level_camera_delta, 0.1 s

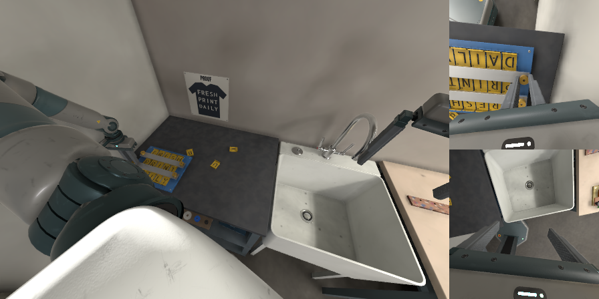R 393 288 182, 0 100 0, 78 0 -63, 128. L -498 658 496, 0 100 0, -100 0 7, 22. Base. Head 39 48. Camera 704, 0 75 66, 100 0 0

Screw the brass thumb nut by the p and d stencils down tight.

R500500500 L501499499500503500513 B500500500
